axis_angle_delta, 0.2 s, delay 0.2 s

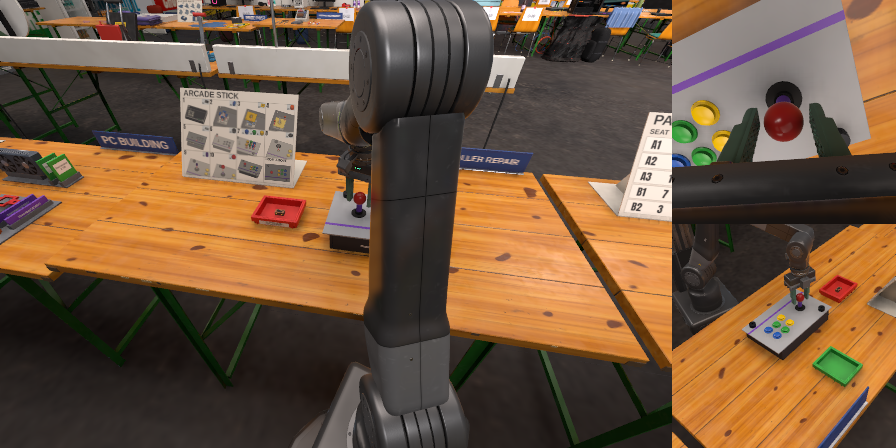R 483 254 110, 0 0 -100, 2 100 0, 47. Base. Camera -94 39 569, 67 33 -67, 45 -90 0

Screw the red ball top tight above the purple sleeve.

position: -0.1 0.0 0.0; rotation: -0.01 0.01 1.00 6.5; gripper: 2.5
base: 0.0 0.0 0.0
